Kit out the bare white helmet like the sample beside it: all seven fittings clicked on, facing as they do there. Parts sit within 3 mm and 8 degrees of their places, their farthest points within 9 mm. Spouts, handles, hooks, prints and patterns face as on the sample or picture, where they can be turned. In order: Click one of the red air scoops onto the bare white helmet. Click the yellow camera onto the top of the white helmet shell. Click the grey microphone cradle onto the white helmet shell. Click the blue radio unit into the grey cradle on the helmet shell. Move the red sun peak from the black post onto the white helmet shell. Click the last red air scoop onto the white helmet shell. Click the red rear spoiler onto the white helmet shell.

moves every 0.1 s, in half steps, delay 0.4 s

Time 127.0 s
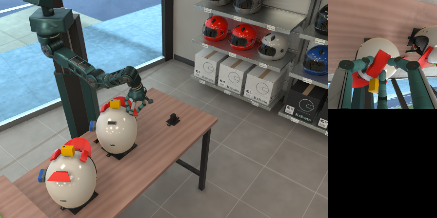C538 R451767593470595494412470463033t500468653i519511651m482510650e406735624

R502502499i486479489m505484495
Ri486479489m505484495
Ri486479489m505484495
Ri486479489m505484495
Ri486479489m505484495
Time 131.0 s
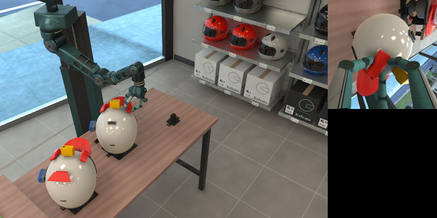C538 R444780617447582479415447504033t500468653i519511651m482510650e406753655

R496508498i486479489m505484495
R495510497502502499500i486479489m505484495
R491516495i486479489m505484495
R485522494503502500500i486479489m505484495
R481528492504502502500i486479489m505484495
R481532492t500528489i476486486m521488487
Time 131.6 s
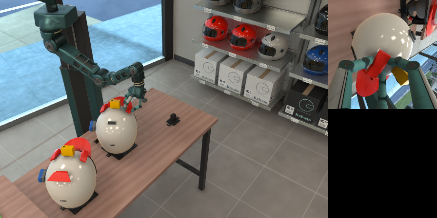C538 R444781617447582480415447504033t500468652i519511651m482510650e406753655

R478532492
hold
R481532492
hold
hold
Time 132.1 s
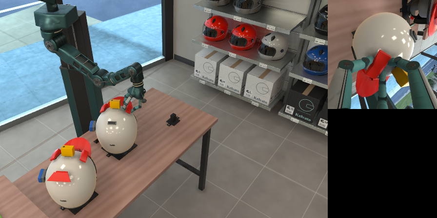C538 R443781617449584481414448504032t500468652i518511649m482510649e405754654

R492520496501502504500
R499510498499500506500
R503502500498500504500
R507496502
hold
R507496502498500501500
hold
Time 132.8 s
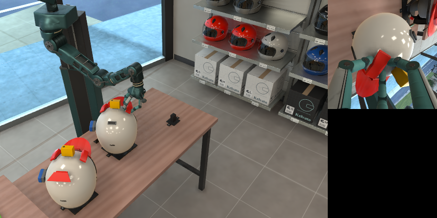C538 R443781617448583480415448503032t500468653i518510649m483510649e405754654

hold
R504500502t500515495i488493493m510494494
R503502500t500500499i499500500m501500500
Rt500499500i501500500m499500500
R504500499t500499500i501501500m499501500
